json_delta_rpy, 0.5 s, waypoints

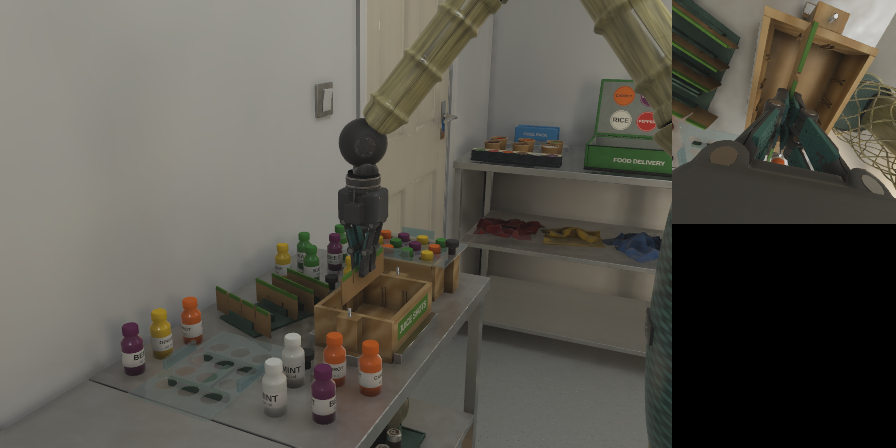R 661 -257 955, -1 0 -100, -99 14 1, 2. Base. Camera 316 845 1399, 33 -90 -30, -94 -34 -1

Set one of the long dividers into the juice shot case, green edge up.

{"arm": {"position": {"x": -1.9, "y": -0.2, "z": -21.7}, "rotation": {"roll": 0.0, "pitch": -0.5, "yaw": 0.0}, "grip": 0.00}}
